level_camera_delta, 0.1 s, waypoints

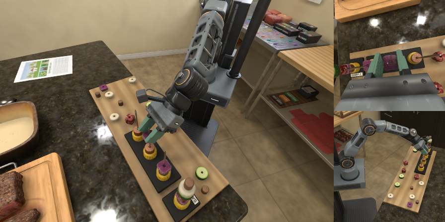R -36 395 271, -60 70 -39, -54 0 84, 34. Base. Camera 552, 4 74 68, 100 -5 0

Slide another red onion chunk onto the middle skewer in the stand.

R500544499501499500498 B500500500
